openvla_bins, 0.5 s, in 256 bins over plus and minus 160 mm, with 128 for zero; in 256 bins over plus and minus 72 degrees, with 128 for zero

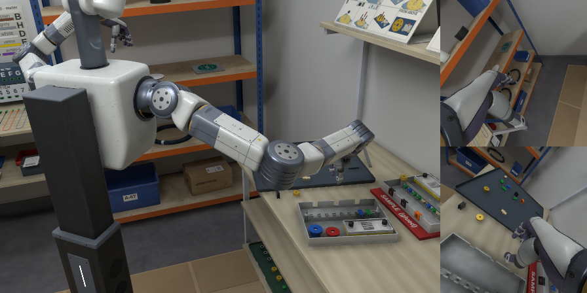R 384 100 1361, 5 90 43, -10 -43 90, 23, tips 15 20 124, 15 74 125, 6 43 73, -10 41 64, -22 39 57. L -406 -413 1689, 6 90 44, -41 42 -81, 96, tips 15 12 123, 21 -106 124, 4 -106 125, -13 -107 122, -28 -104 102. Base. Camera 814, -6 -90 -44

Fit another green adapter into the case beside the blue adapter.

76 91 211 127 117 123 63 128 128 128 128 128 128 128 128 129 128 127 129 129 128 129 128 128 128 128 128 128 255 128 128 128 128 128 128 128 128 128 128 128 128 128 128 128 128 128 128
